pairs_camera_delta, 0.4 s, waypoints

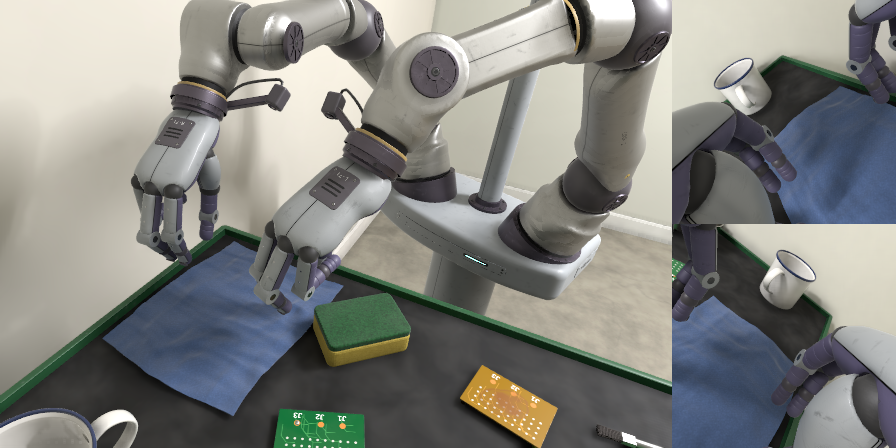R -175 20 557, -4 85 52, -37 47 -80, 37, tips 16 25 137, 25 79 138, 5 78 138, -11 30 89. L -43 66 499, -17 78 60, 65 -36 66, 37, tips 17 -25 137, 25 -79 138, 5 -78 138, -11 -31 88. Camera 1354, 7 -83 -55

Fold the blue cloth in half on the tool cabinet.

R: position x=-16 y=+46 z=+3 grip=-1 thumb thumb_x=+0 thumb_y=+0 thumb_z=+0 index index_x=+0 index_y=+0 index_z=+0 middle middle_x=+0 middle_y=+0 middle_z=+0 ring ring_x=+0 ring_y=+0 ring_z=-1 | L: position x=-16 y=+47 z=+2 rotation rx=-0.2 ry=-1.0 rz=-0.5 grip=-1 thumb thumb_x=+0 thumb_y=+0 thumb_z=+0 index index_x=+0 index_y=+0 index_z=+0 middle middle_x=+0 middle_y=+0 middle_z=+0 ring ring_x=+0 ring_y=+1 ring_z=+0
